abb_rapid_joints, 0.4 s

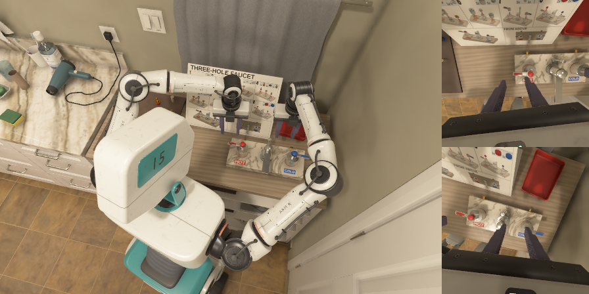R joints 124 26 -119 70 122 -89 13, 547 -197 196, 0 0 -100, 40 -92 0, 50. L joints 135 2 -125 78 -38 77 -102, 458 3 195, 0 0 -100, 40 -92 0, 50. Torso joints 293. Base. Camera -89 -269 1115, 43 25 -86, 49 -87 -1
T_ROB_R: MoveAbsJ [123.6,26.2,-118.6,70.2,122.0,-89.4,12.7], vmax, fine, tool0;
T_ROB_R: g_MoveTo 50.3;
T_ROB_L: MoveAbsJ [135.1,2.5,-124.6,78.4,-37.9,76.9,-101.7], vmax, fine, tool0;
T_ROB_L: g_MoveTo 50.4;
Set_torso [292.9];
Set_base [0.0,0.0,0.0];

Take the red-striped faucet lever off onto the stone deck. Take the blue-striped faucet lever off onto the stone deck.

T_ROB_R: MoveAbsJ [123.6,26.1,-118.5,70.1,122.0,-89.5,12.7], vmax, fine, tool0;
T_ROB_L: MoveAbsJ [135.0,2.4,-124.6,78.3,-37.9,77.0,-101.7], vmax, fine, tool0;
Set_base [-12.3,0.6,-5.0];
